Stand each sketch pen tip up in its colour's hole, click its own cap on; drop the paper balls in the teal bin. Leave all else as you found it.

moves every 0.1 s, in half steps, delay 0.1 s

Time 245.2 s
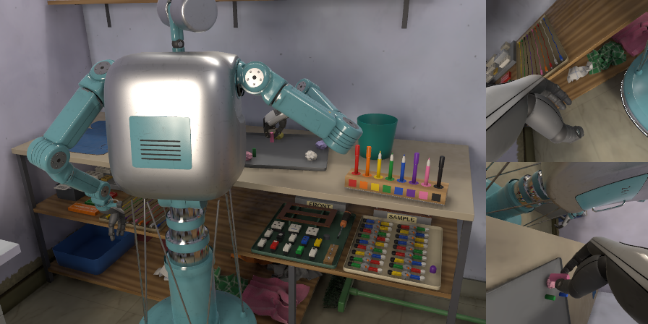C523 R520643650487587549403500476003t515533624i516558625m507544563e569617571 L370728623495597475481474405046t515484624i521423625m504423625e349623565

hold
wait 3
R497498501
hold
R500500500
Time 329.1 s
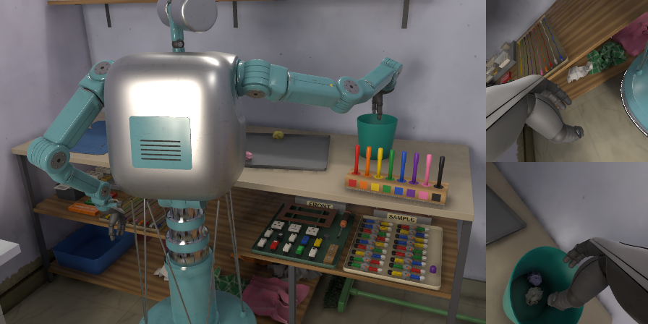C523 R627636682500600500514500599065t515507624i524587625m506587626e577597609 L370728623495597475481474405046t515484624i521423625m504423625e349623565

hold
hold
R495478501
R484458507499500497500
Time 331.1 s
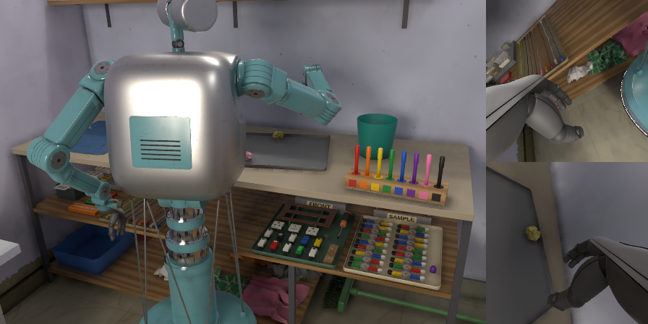C523 R560644721526596510461501592066t515506624i524587625m506587626e564611624 L370728623495597475481474405046t515484624i521423625m504423625e349623565

R423528543504464498500
R426528542504466498500
R430530540501466498500
R434532537501466498500
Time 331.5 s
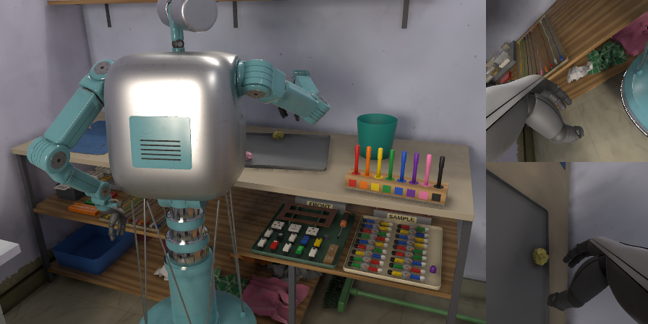C523 R544650730524595518439500579066t515506624i524587625m506587626e556614633 L370728623495597475481474405046t515484624i521423625m504423625e349623565

R444536532502470501500
R455540524502474501500
R473540514500482500500
R489536507500490500500
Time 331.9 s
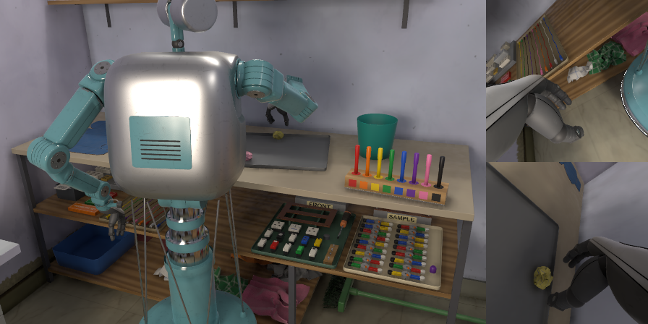C523 R532658737519595524423500564066t515506624i524587625m506587626e546614641 L370728623495597475481474405046t515484624i521423625m504423625e349623565

R496522502
hold
hold
hold
hold
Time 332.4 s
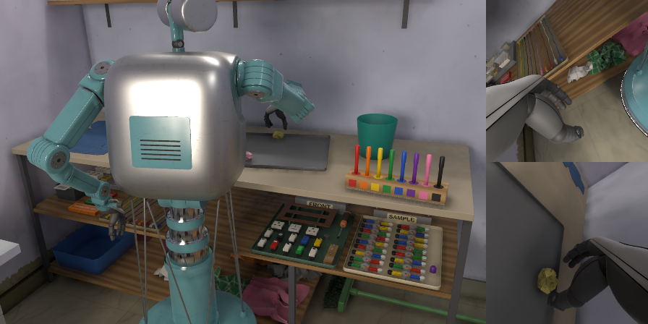C523 R531662737519595524422500562066t515506624i524587625m506587626e544614642 L370728623495597475481474405046t515484624i521423625m504423625e349623565

hold
R503514499501500498500
R503530499t500504500i500497500m500497500
R500536500t500506500i500495500m500495500
R500532500t500506500i500495500m500495500
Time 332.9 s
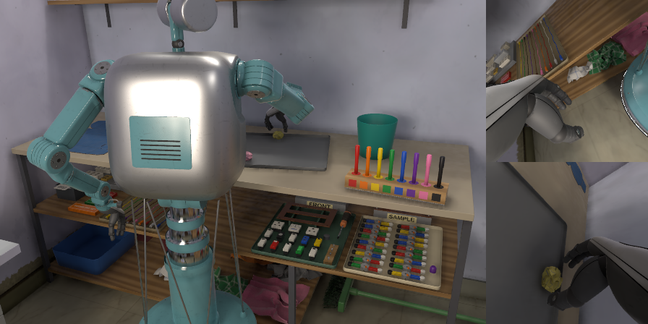C523 R532667737519595524421500562060t515509624i524584625m506585626e542616642 L370728623495597475481474405046t515484624i521423625m504423625e349623565

R500524500t500505500i500495500m500495500
R500518500t500504500i500495500m500495500
R500510500t500504500i500495500m500495500
R500506500t500504500i500495500m500495500
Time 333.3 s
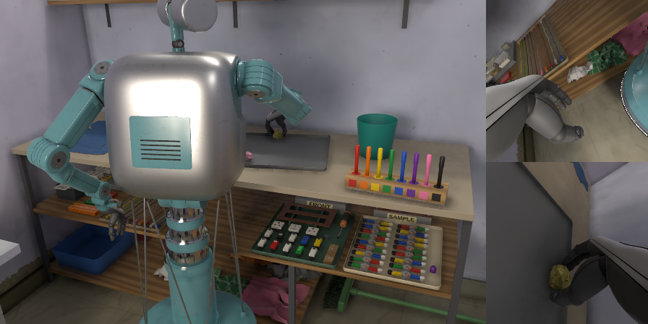C523 R532671737520595524422500562050t515514624i524579625m506579626e541617642 L370728623495597475481474405046t515484624i521423625m504423625e349623565

Rt500504500i500495500m500494500
Rt500504500i500495500m500494500
Rt500504500i500495500m500494500
Rt500499500i500501500m500494500
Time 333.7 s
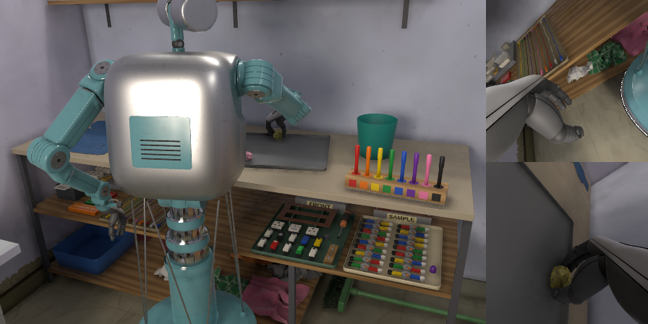C523 R532671737520595525422500562041t515517624i524574625m506572626e541617642 L370728623495597475481474405046t515484624i521423625m504423625e349623565

Rt500503500i500499500m500499500
Rt501507499i500497499m500498498
Rt501510498
Rt500507499m500498499
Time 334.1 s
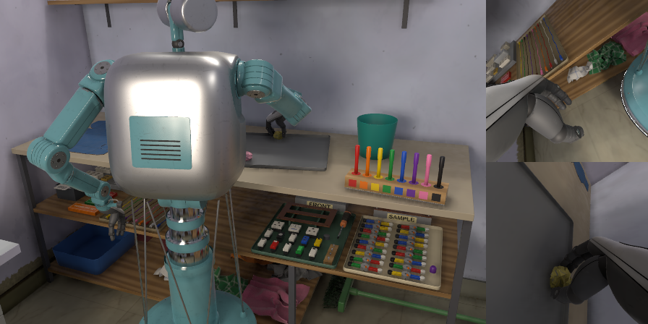C523 R532671737520595525422500562039t515518624i524573625m506571625e541617642 L370728623495597475481474405046t515484624i521423625m504423625e349623565

R500496500m500497499
R500474500
R504450498497500501500t501507499i499495500m500495499
R516426493495500504500
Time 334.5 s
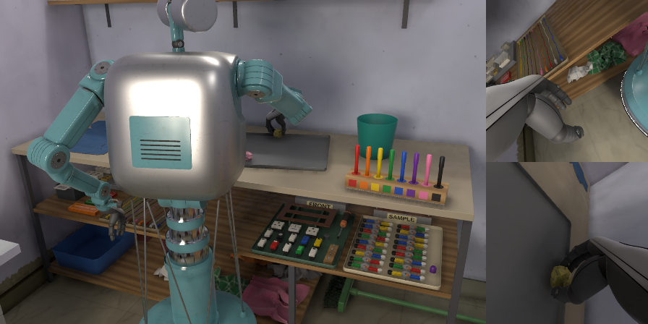C523 R532666737519595524421500562038t515519624i524573625m506571625e543615642 L370728623495597475481474405046t515484624i521423625m504423625e349623565

R529414487492502505500t501508499
R547416477491506507500t501509499i500495499
R563426465490508508500t501510499m500496499
R580440457490510508500t501511498m500495499e553470474
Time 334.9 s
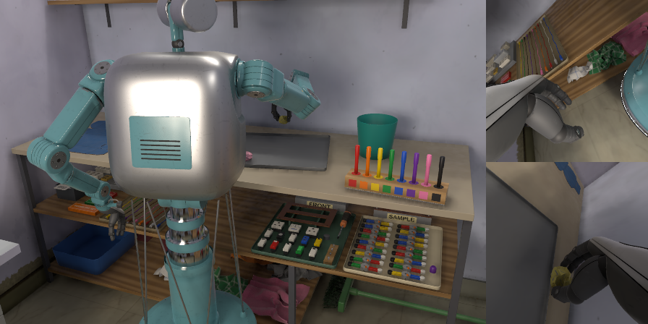C523 R540651733516597519423500564036t515520624i524571625m506570625e549611641 L370728623495597475481474405046t515484624i521423625m504423625e349623565

R586452454490512508500
R590462451490514508500i499494499m500494499
R591468449492518509500
R594472449492522509500
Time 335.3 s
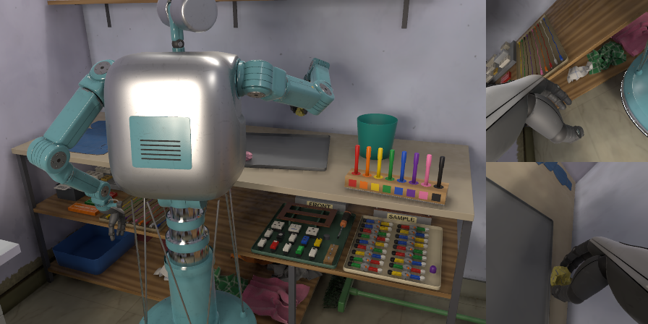C523 R558640722511599511430500571034t515521624i524571625m507569625e559605634 L370728623495597475481474405046t515484624i521423625m504423625e349623565

R594474449493524508500
R594476449493526508500
R592478448493528508500
R592478448494532506500
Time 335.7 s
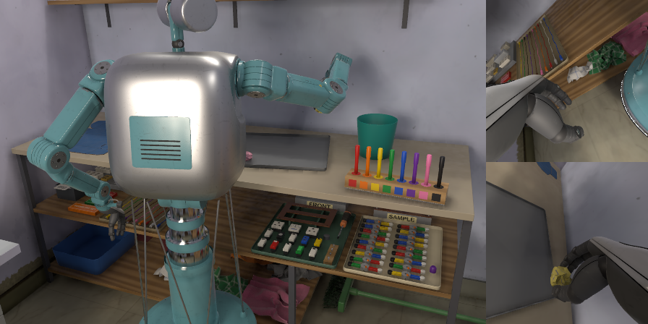C523 R578635711506600505444500583033t515521624i524570625m507568625e567602626 L370728623495597475481474405046t515484624i521423625m504423625e349623565

R594478449497534505500
R594478449497536505500
R591480449498538503500
R588480450498538503500
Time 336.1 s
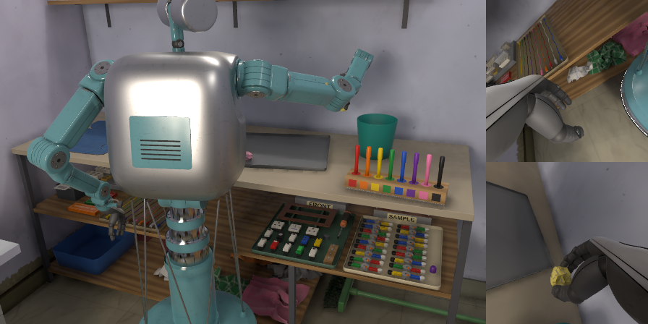C523 R600630698502600501471500596033t516521624i524570625m507568625e574597616 L370728623495597475481474405046t515484624i521423625m504423625e349623565

R586484449499536502500
R585486451499536502500t500511499i500494499
R582494453499536502500
R572506461500532500500
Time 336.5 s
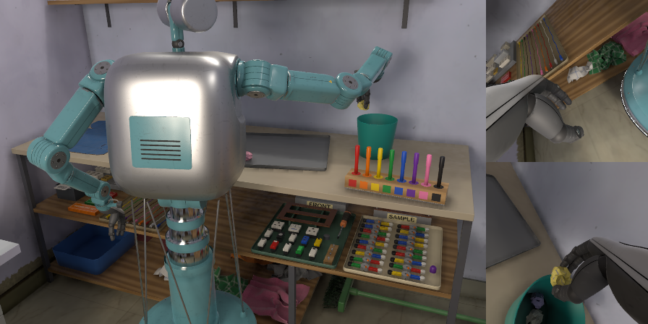C523 R616627688500600500495500600032t515522624i524570625m507568625e577594611 L370728623495597475481474405046t515484624i521423625m504423625e349623565

R559522468500526500500t501508498i499496499m499496499
R535534481500518500500t500502500i500499500m500499500
R514538492500512500500t500499500i500501500m500501500e502510485
R504528498t500499500i500502500m500502500
